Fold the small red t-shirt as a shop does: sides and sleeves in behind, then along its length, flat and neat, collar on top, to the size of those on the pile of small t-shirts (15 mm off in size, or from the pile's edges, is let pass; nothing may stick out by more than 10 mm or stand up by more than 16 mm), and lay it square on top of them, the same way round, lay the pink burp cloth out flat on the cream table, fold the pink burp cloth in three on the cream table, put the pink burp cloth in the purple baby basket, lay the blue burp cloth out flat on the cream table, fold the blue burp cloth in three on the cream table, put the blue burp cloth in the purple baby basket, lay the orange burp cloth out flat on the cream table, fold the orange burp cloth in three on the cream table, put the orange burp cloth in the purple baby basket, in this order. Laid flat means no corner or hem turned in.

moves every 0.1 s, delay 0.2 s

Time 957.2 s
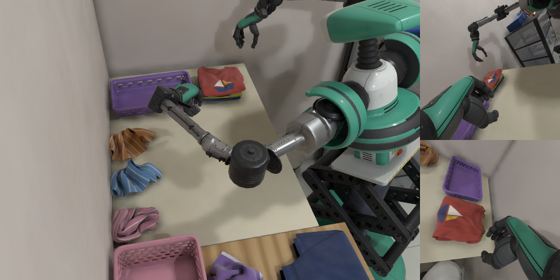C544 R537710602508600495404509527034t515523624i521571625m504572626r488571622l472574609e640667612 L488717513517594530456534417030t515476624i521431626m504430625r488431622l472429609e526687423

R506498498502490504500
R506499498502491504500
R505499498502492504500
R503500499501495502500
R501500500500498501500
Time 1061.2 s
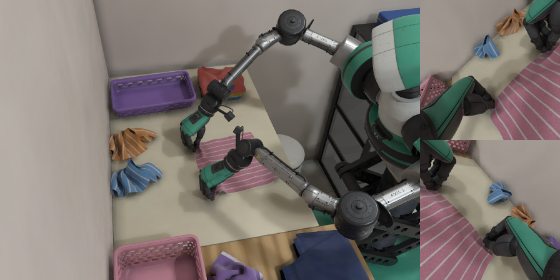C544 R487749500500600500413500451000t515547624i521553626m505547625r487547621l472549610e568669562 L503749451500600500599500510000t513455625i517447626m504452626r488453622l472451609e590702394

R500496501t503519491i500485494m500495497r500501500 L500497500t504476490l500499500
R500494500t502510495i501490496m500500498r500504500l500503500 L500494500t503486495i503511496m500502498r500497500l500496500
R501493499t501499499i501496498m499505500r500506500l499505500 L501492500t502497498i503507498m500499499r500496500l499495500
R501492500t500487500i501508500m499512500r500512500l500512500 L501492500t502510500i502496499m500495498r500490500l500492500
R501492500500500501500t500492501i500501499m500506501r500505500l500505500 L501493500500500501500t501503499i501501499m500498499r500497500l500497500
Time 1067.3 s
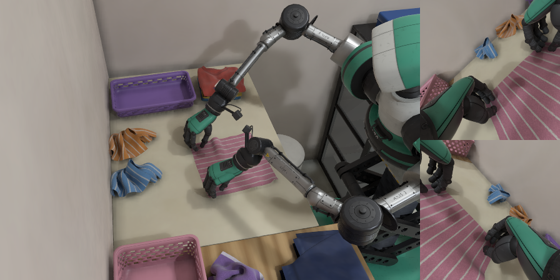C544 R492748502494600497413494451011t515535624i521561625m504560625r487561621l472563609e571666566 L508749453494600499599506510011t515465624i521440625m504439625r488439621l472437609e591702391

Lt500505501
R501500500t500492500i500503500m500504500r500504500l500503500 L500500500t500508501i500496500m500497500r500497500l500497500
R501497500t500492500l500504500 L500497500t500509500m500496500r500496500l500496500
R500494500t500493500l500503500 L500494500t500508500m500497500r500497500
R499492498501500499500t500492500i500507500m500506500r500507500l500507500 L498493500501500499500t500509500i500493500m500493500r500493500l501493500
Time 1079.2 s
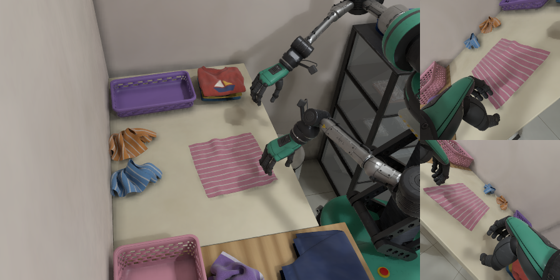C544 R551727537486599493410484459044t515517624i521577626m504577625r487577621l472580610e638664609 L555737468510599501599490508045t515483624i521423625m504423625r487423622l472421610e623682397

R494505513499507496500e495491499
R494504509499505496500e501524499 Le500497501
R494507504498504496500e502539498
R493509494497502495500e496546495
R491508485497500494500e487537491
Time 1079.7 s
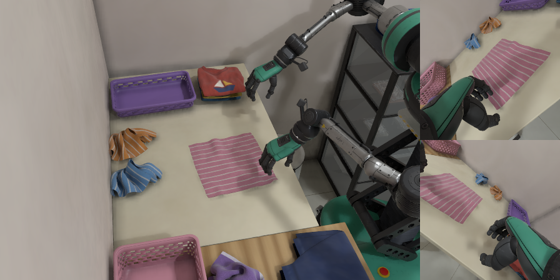C544 R548730546491599493405489470044t515517624i521577626m504577625r487577621l472580610e639665610 L555737468510599501599490508045t515483624i521423625m504423625r487423622l472421610e623682397

R491506481498498494500e482526489
R493504481499497495500e483517490
R494503481500497496500e483511490
R494501479500496496500e481509489
R494499477501495496500e479506488
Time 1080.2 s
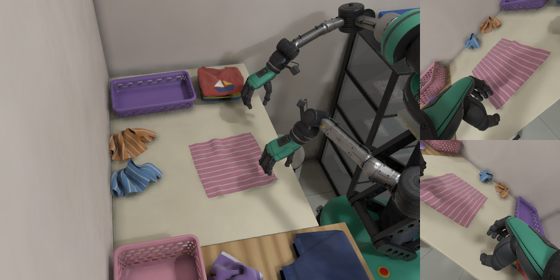C544 R544734537501599490405497468044t515517624i521577626m504577625r487577621l472580610e634681606 L555737468510599501599490508045t515483624i521423625m504423625r487423622l472421610e622683397

R495498477502494497500e479504488
R495496478502494498500e480500488
R495495479503494498500e480498488
R495494482504494499500e481496488
R496494484504495499500e483495489
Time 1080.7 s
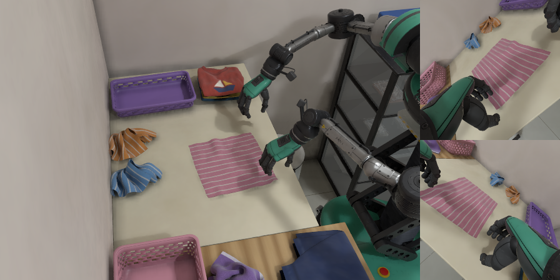C544 R542733526507600494409504459044t515517624i521577626m504577625r487577621l472580610e623684599 L555737468510599501599490508045t515483624i521423625m504423625r487423622l472421610e622683397

R497493486504495499500e485494490
R497493488504496499500e487495491
R498495491503497500500e490494493
R498496494503497500500e493493496
R499496496
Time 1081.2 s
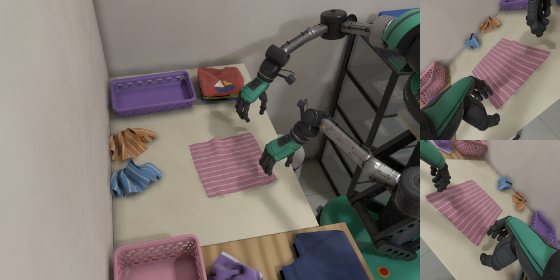C544 R540730518509600503413509451044t515517624i521577626m504577625r487577621l472580610e614682593 L555737468510599501599490508045t515483624i521423625m504423625r487423622l472421610e622683397

R499497498501499500500
hold
hold
R501501500
R501505500 L501502500
R500509500 L501505500
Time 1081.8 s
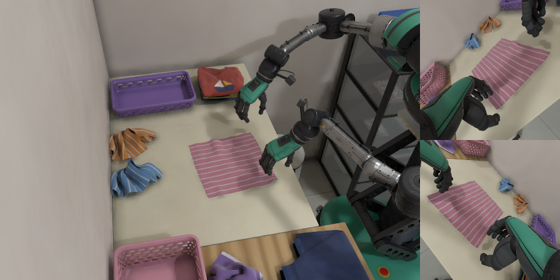C544 R539729517509599505415511449044t515517624i521577626m504577625r487577621l472580610e612680592 L555737468510599501599490508045t515483624i521423625m504423625r487423622l472421610e622683397

R500513500 L500508500
R500515500 L500509500500499500500
R501516500 L500509500
R501517500 L500509500
R500518500 L500510500
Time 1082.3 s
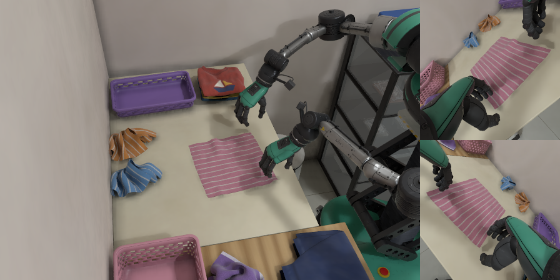C544 R539734517509599505415511449044t515517624i521577626m504577625r487577621l472580610e612682591 L555740468510599501599489508045t515483624i521423625m504423625r487423622l472421610e623684398

R500518500 L500510500
R500516500 L500509500
R501515500 L500508500
R501514500 L500508500
R500511500 L501507500
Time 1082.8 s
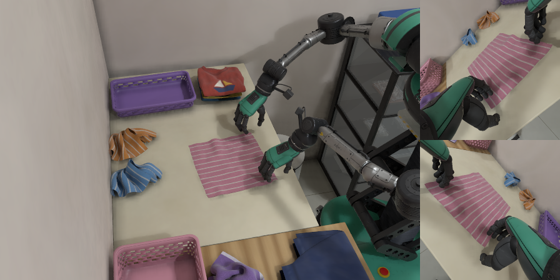C544 R540743517509599505415511449044t515517624i521577626m504577625r487577621l472580610e613685591 L555746468510599501599490508045t515483624i521423625m504423625r487423622l472421610e623687398

R500507500
hold
hold
R506501501i500501500 L504500500
R511501501500501500500 L508500500500501500500
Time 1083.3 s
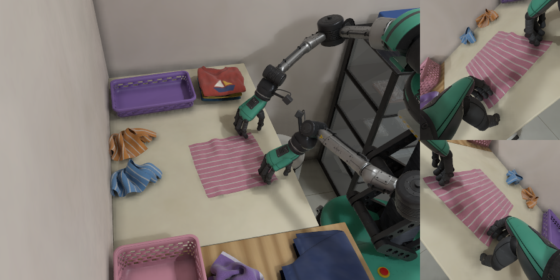C544 R540748517509599505415510449044t515517624i521576626m504577625r487577621l472580610e613686590 L556748468510599501599490508045t515483624i521423625m504423625r487423622l472421610e623688399

R514501501501502500500i500501500 L511500500500502500500
R515501501 L513500500500502500500e502497494
R517501501500502499500 L513500500500502500500
R518501501500502499500 L514500500500502499500
R520501501500502499500 L516500500500502499500
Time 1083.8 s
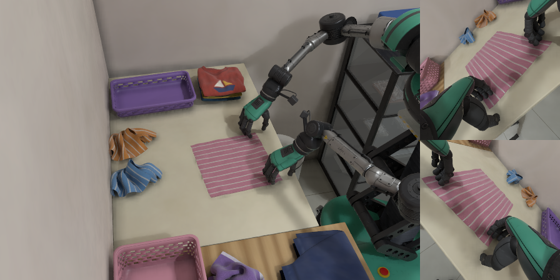C544 R545748517508600505414510451045t515517624i521577626m504577625r487577621l472580610e615686593 L560748468510600501599490506045t515483624i521423625m504423625r487423622l472421610e625688396

R521501501501502500500 L516500500500502500500
R521501501501502500500i500499500 L516500500500502500500
R520501501500502499500 L516500500500502499500
R520501501500502499500 L516500500500502499500
R519501501501502499500 L515500500500502500500
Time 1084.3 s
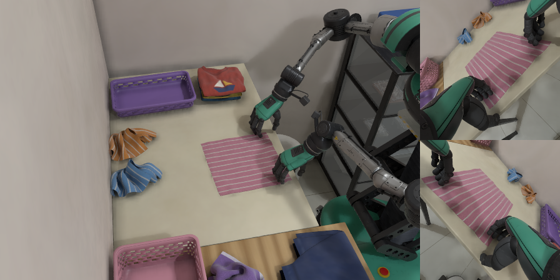C544 R555748518508600505412509454045t515517624i521578625m504577625r487577621l472580610e620684597 L568748468510600501599490503045t515483624i521423625m504423625r487423622l472421610e627688392

R518501501501502499500 L513500500500502500500
R516501501500502499500i500499499 L512500500500502500500
R515501501 L511500500500502500500
R513501501500501500500 L510500500
R508500500 L506500500500501499500
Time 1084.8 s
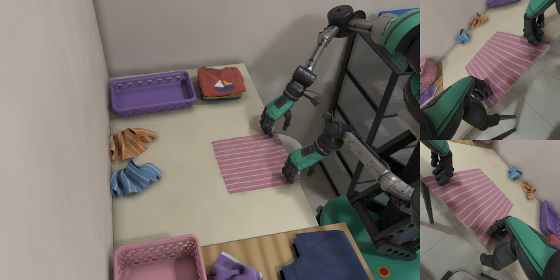C544 R564748518509600504410510457045t515517624i521577625m504577625r487577621l472580610e624682600 L575748468510599500599490499045t515483624i521423625m504423625r487423622l472421610e630689389

Ri500500501 L503500500
hold
hold
Ri500501500
R501501500l500499500 L500500500500500501500i500501500e498497501
R501502501499500503500 L500501500500500504500
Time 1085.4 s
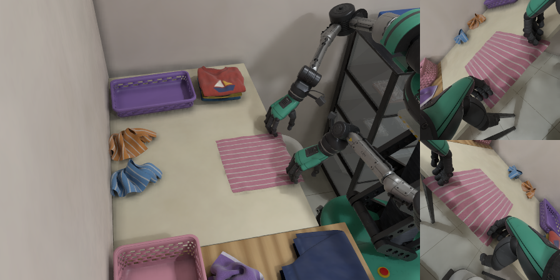C544 R567748518509600504410510458044t515517624i521576625m504577625r487577621l472580610e626681602 L578748468511599500599489497045t515483624i521423625m504423625r487423622l472421610e631689388

R501503501497500507500t500501500i501500500r500498500 L501502500500500508500t500499500r500502500l500501500
R501503501496500509500t500505500i500498500m500499500r500494500l500494500 L502503500500500510500m500501500r500501500
R501503501496500509500t500501500i500499500m500499500r500499500l500499500 L502503500500500510500m501500500r500502500
R501504501496500509500t500504500i500498500m500499500r500496500l500495500 L501503500501500510500t501495500i500503500m500501500r500505500l500505500
R501504501496500510500t500499500i500501500r500501500l500501500 L501503500501500510500t500499500i500501500m500502500r500501500l500500499
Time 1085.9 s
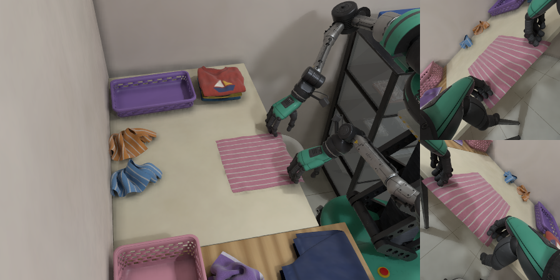C544 R567748518499600499409499458041t515519624i521575625m504576625r487573621l472576610e628680603 L578749468499600500600501498044t515483624i521424625m504424625r487424622l472422610e632689387

R501503501497500510500i500500501m500499500r500501500l500501500 L501503500500500510500t500497500i500502500m500501500r500504500l500505500
R500503501496500510500t500501500i500499500m500498500r500501500l500501500 L501503500500500510500t500499500m500502500r500499500l500500499
R499504501495500512500t500504499m500500501r500496500l500496500 L500504500501500513500t500497500i500502500m500500501r500504500l500504500e505507499
R500505500494500515500t500502500i500497500m500499500r500498500l500499500 L500504500501500516500t500492499i500504499m500502500l500503500e507509499
R500504500493500516500i500499500m500501500r500496500l501496500 L500504500501500517500t500497500i500504500m500504500r500502500l500502500e507511500
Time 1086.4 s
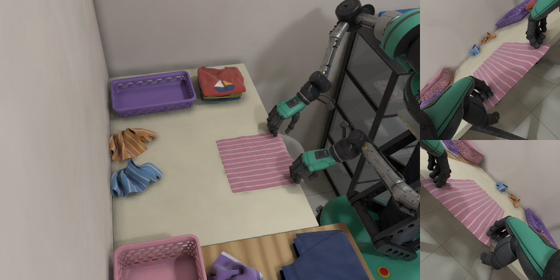C544 R567750518481598491411479459038t515520624i521574625m504574625r487574622l472576610e633679606 L578750468480598500598520498038t515479624i521427625m504426625r487428622l472426609e635693386

R499504499493500516500t500506500i500497500m500498500r500497500 L499504500500500517500t500497500i500502500m500502500r500503500l500503500e507511502
R497503499493500515500t500501500i500498500r500498500l500498500 L497503500500500516500t501491498i500505499m500503499r500503500l500503500e505511503
R497501498494500514500t500506500i500493500m500493500r500495500l500495500 L497502501501500515500t500497500i500503500m500504500r500505500l500505500
R498501499494499513500t500503500i500496500m500489500r500495500 L498501501501500514500t500498500i500503500m500509500r500505500l500505500
R498499499495499511500t500506500i500495500m500489500r500495500l500495500 L498499500501500512500t499500501i500504501m500510501r500505500l500505500
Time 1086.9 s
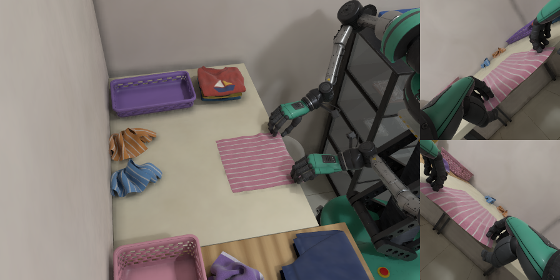C544 R565751518456587480420451464031t515525624i521570625m504572625r487569622l472571610e636681607 L576752468452587501587548498024t516470623i521432625m504430625r487433622l472431609e638698386

R497499499498500504500i500495500m500495500r500495500l500494500 L498499500500500504500m500504500r500504500l500504500
R497498498502501496500t500503500m500496500r500495500l500494500 L497498500500500495500t500497500i500504500m500505500r500504500l501504500
R497497499504500491500t500503500i500495500m500497500 L496497500500500490500i500505500
R497496499505500488500t500504500i500495500m500496500r500497500l500497499 L497497499499500487500t500497500i500505500m500504500r500503500l500503500e493488499
R497497499506500486500t500504500 L497497500499500486500t500497500i500504500
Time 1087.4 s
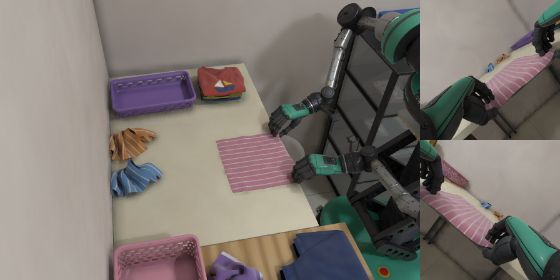C544 R564751517450583477424445465016t515531624i521562625m504561625r487560622l472562610e637684606 L574751468445584502584555498015t515469624i521438625m504440625r487440622l472438609e639701386

R498497499506500486500t500504500i500496500m500497500r500498500l500498500 L497497500499500485500t500497501i500503500m500503500r500502500l500502500
R498497499506500485500t500504499i500497499r500496500l500496500 L497497500500500484500t500496501i500502500
R497497498507501484500t501512496i500493497m500496498r500494500l500494500 L497497500500500483500t500495499i500504499m500502499r500505500l500505500
R497497498506500485500t502519492i499489496m500493497r500494500e487498495 L496497500499500484500t501486495i500509497m500506498r500507500l500507500
R498497498505500487500t502519492 L496497500499500486500t502479491i499513495m500509497r500507500l500507500
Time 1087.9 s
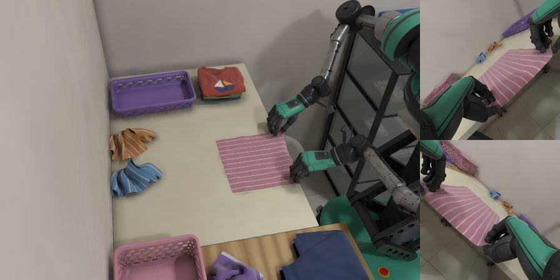C544 R563749517472595487414469460005t516537624i521556625m504557625r487556622l472557609e634681606 L574750468469595501595531498007t515464625i521443626m504442626r487443622l472441609e636695386

R498497499504500489500i499490496 L497497500500500488500t502482492i499511496
R499498499504500489500l500499500 L498497500500500489500e493490503
R498498499504500490500i499489496m501496499 L498497500499500490500
R498498498504500491500 L497498500499500491500r500501500
R499499499503500494500i499488496r500499500 L498499500500500494500t502486494i499510496m501506498l500501500
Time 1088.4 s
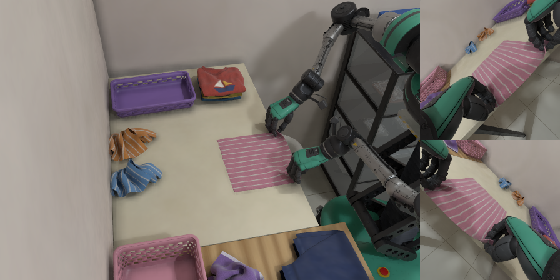C544 R563748516493600497409492458000t515541622i521556625m504554624r487551622l472553609e628681603 L573749468493600500600507498000t515455621i521448624m504446625r487451622l472449609e632690387

Rt502517493l500499500
Rm500496498 Li499511496
Ri500487495r500499500 Lt502485494r500501500
Rl501499500
Rt503517493 Li499511495m500506497l500501500
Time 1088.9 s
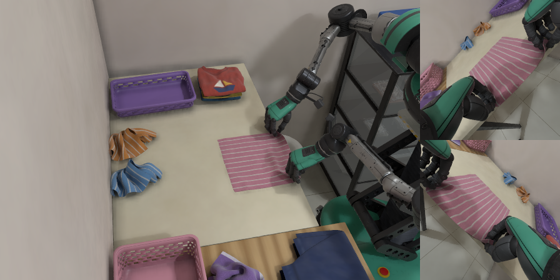C544 R563748516500600500409500458000t515541622i520556625m504553624r487550622l472552609e625682601 L573748468500600500600500497000t515456622i521448625m504447625r487451622l472450609e630688388

Li499512495m500507497r500501500
Rm500495498 Lt502485493
L500499500
L501498500t502490496i500508497m501504498r500498500l500498500
Rt503517493 L501496500t501500500i500500499m501500499r500493500l500495500
L502495499t500510502i500492501m501494500r500489500l500491500
L503495499t500508502i500496500m500497500r500493500l501494500
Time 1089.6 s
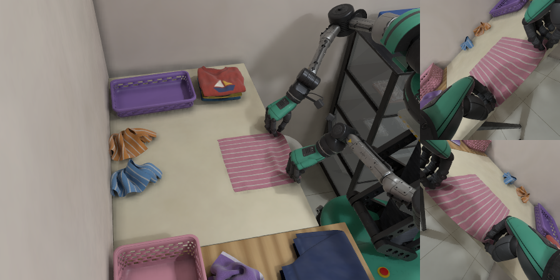C544 R563748516500600500409500458000t515542622i522555625m504553625r487549622l473551609e625682601 L573748468500600500600500498000t515455622i521448625m504447625r487452622l472450609e630688388

Rr500499500 L504495500t500514502i500491500m500491500r500492500l500492500
Rl500499500 L504496500t500505501i500495500m500495500r500496500
L504496499t500507500i499489499m500492499r500492500l500493500
L504497499t500501500i499494500m500498500r500496500
L504497499t500507500i499490499m500494500r500492500l500491500
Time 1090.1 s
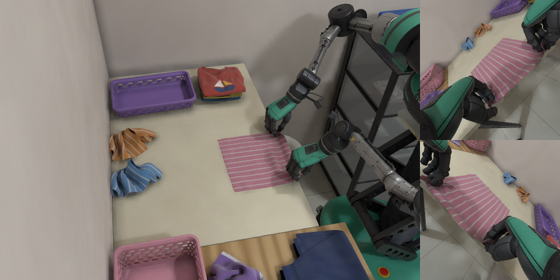C544 R563748516500600500409500458000t515543622i522555626m504553625r487549622l473551609e625682601 L574746468500600500600500498015t515468625i521438625m504438625r487440622l472439609e631688388

L504498499t500511500i499486499m500489500r500490500l500489500
L503499499t500513500i499484499m500484500r500490500l500487500
Li499487499m500487499r500492500
Li500493500m500492499r500495500
Li500498500
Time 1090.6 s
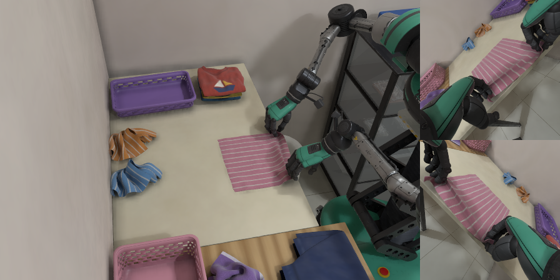C544 R563748516500600500409500458000t515543622i522555626m504553625r487549622l473550609e625682601 L576745467500600500600500498045t515481624i520419624m504422625r487426622l472423609e631687387

Li500501501m501500500
Li500503501m501502500
Li500505501m501504501
Li500505501m500504501
Li500505501m500504501
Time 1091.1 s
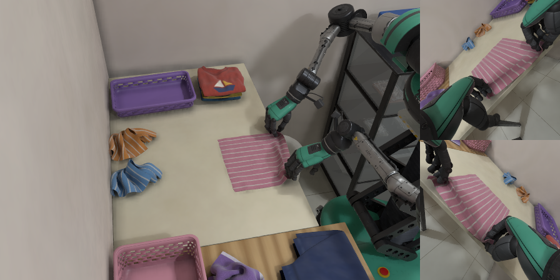C544 R563748516500600500409500458000t515543622i522555626m504553625r487549622l473550609e625682601 L576745467500600500600500497051t515483624i521417625m504418625r487423622l472421609e631687387

Li500504500m500503500
Li500503500m500503500
Li500502500
hold
Li500501500
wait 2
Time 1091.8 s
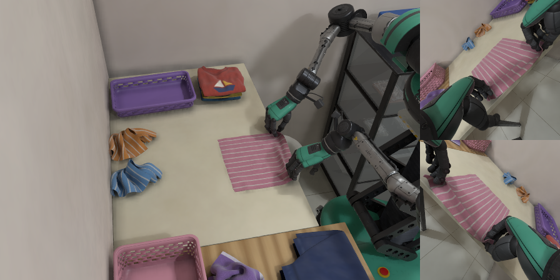C544 R563748516500600500409500458000t515543622i522555626m504553625r487549622l473550609e625682601 L576745468500600500600500497045t515483624i521424626m504424626r487423622l472421609e631687387

L502500500500500503500
L503500500500500507500m500500499
L504501500500500509500
L504502500500500510500
L504502499501500511500m499500500e505504496
L504502499501500512500t500499500i500501500m500499501r500502500l500502500
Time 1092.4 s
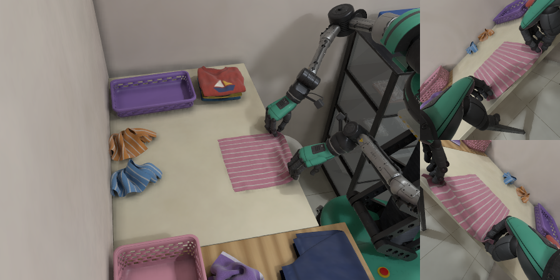C544 R563748516500600500409500458000t514543622i522555626m504553625r487549622l473550609e625682601 L577745468490599500599510497045t515483624i521424626m504424625r487423622l472421609e633689386

L504503500501500513500i500500499m500500501r500501500l500501500
L505504501500499513500i500501500r500502500l500501500
L505504501500499514500t500499500i499500500m500501500r500501500
L504503501501500514500t500498500i500502500m500503500r500502500l500501500
L503503500501500513500t500496500r500505500l500506500
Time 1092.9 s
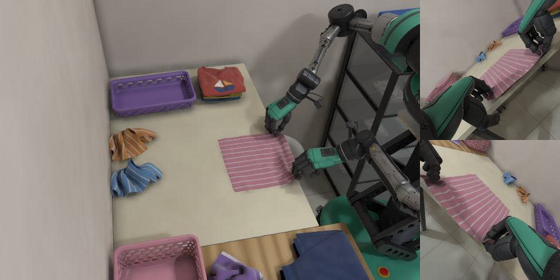C544 R563748516500600500409500458000t514543622i522555626m504553625r487549622l473550609e625682601 L578746468467595500594533498044t515483624i521425625m504423626r487424622l472422609e636693384

L502502500500500512500t500498500r500502500l500502500e503506501
L500501500500500511500t500498499i500501500m500501499r500505500l500505500
L498501501501500511500t500491499i500505500m500503499r500504500l500504500
L497502500501500510500t500496500i500504500m500505500r500503500l500503500
L497501500500500508500t500497500i500504500
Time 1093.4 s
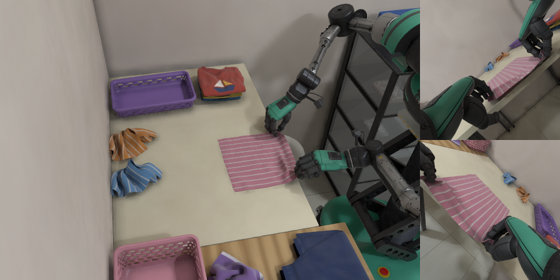C544 R563748516500600500409500458000t514543622i522555625m504553625r487549622l473550609e625682601 L578747468447585501585553498037t515479624i521427625m504427625r487429622l472427609e638697385

L498500500500500505500t500498500m500501500r500503500l500503500
Lt501489498i500506499m500502499r500504500l500504500
L500500500t500499500i499500500m500501500r500502500l500502500
Lt500496499i500503500m500503500r500503500l500503500
Lt499506502i500497501m500500501r500497500l500497500
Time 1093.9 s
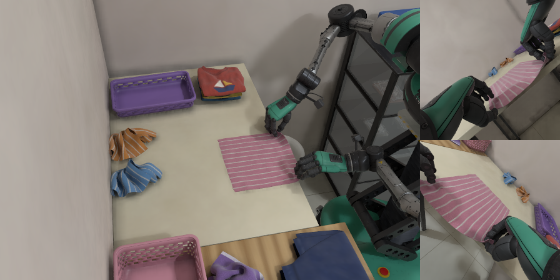C544 R563748516500600500409500458000t514543622i522555625m504553625r487549622l473550609e625682601 L577747468438579502579562498021t516469623i521434625m504431625r487434622l472432609e639700386

Lt499505501
Lt499506501i500497500m500498500r500495500l500495500
L501501502500500504500t500503500
L502503503500500507500i500499500
L501507503500500505500i500499500m500499500
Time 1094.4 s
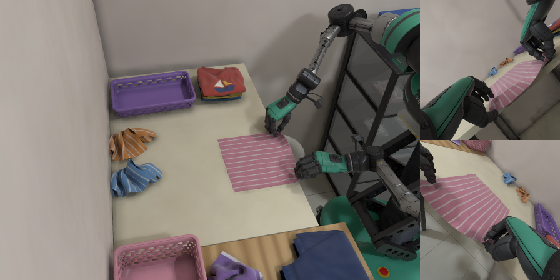C544 R563748516500600500409500458000t514543622i522555625m504553625r487549622l473550609e625682601 L577747468438578502578562498029t515475624i521431625m504431625r487431622l472429609e639700386

L499509501e498503504
L495508500e497500503
L492504500
L491501500
L491499500t500499500r500501500l501501500
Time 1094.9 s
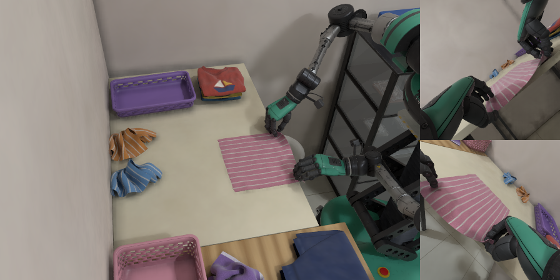C544 R563748516500600500409500458000t514543622i522555625m504553625r487549622l473550609e625682601 L576751469433574501574567498030t515476624i521430625m504430625r487430622l472428609e639702388

L494497499i500501500m500501500
L497496499t500498500i500502500m500502500r500502500l500502500
L500494500t500497500i500501500m500501500r500505500l500505500
L501493500t501492498i500503499m500502499r500505500l500505500
L501493500t500497500i500504500m500504500r500502500l500502500
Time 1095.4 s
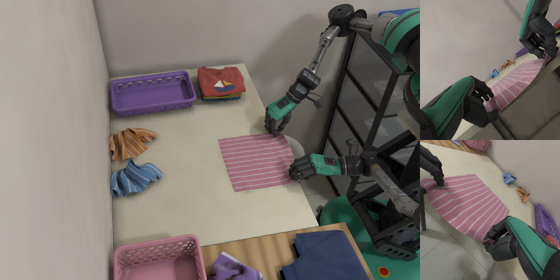C544 R563748516500600500409500458000t514543622i522555625m504553625r487549622l473550609e625682601 L572750469433575501575567498028t515474624i521432625m504431625r487431622l472430609e638702388

L501493500t500496499i500502500m500502500r500502500l500502500
L501494500t499502501i500499501r500502500l500502500
L501496499t500498500i500504500m500505500r500505500l500505500
L501498499t500498501m500505500
Lt500496500i500505500m500505500r500506500l500505500
